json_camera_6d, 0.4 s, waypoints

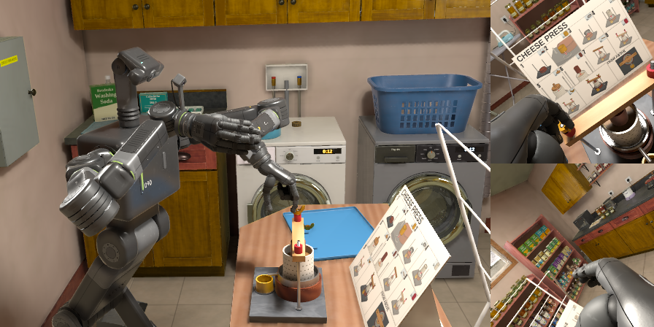R 13 -81 1322, 98 6 19, 17 28 -95, 96, tips 15 -12 123, 21 106 124, 4 106 125, -13 107 122, -28 104 102. L 103 125 1597, 2 98 20, -99 -2 16, 32, tips 15 -14 124, 15 -80 125, 6 -43 74, -10 -40 66, -22 -39 59. Base. Camera 874, -3 -95 -32
{"right": {"position": [0.013, -0.081, 1.322], "rotation": [0.114, -0.958, -0.262, 0.170, 0.278, -0.945], "gripper": 0.096, "thumb": [0.015, -0.012, 0.123], "index": [0.021, 0.106, 0.124], "middle": [0.004, 0.106, 0.125], "ring": [-0.013, 0.107, 0.122], "little": [-0.028, 0.104, 0.102]}, "left": {"position": [0.103, 0.125, 1.597], "rotation": [-0.156, 0.201, -0.967, -0.988, -0.017, 0.156], "gripper": 0.032, "thumb": [0.015, -0.014, 0.124], "index": [0.015, -0.080, 0.125], "middle": [0.006, -0.043, 0.074], "ring": [-0.010, -0.040, 0.066], "little": [-0.022, -0.039, 0.059]}, "base": [0.000, 0.000, 0.000]}

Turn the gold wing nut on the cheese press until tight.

{"right": {"position": [0.012, -0.081, 1.322], "rotation": [0.113, -0.959, -0.260, 0.170, 0.277, -0.946], "gripper": 0.096, "thumb": [0.015, -0.012, 0.123], "index": [0.021, 0.106, 0.124], "middle": [0.004, 0.106, 0.125], "ring": [-0.013, 0.107, 0.122], "little": [-0.028, 0.104, 0.102]}, "left": {"position": [0.098, 0.120, 1.612], "rotation": [-0.074, 0.184, -0.980, -0.997, 0.009, 0.077], "gripper": 0.031, "thumb": [0.015, -0.015, 0.124], "index": [0.015, -0.078, 0.125], "middle": [0.006, -0.043, 0.074], "ring": [-0.010, -0.040, 0.066], "little": [-0.021, -0.039, 0.059]}, "base": [0.000, 0.000, 0.000]}
